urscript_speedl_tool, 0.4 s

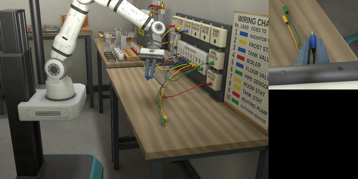R 68 376 1251, -17 82 -55, -96 0 29, 12. Base. Camera 526, 0 33 94, 100 0 0

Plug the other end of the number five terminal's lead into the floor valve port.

speedl(in_tool([-0.003, -0.033, -0.113, 0.42, 0.03, -0.58]), a=5)
rq_move(255)
set_base([0.000, 0.000, 0.000])
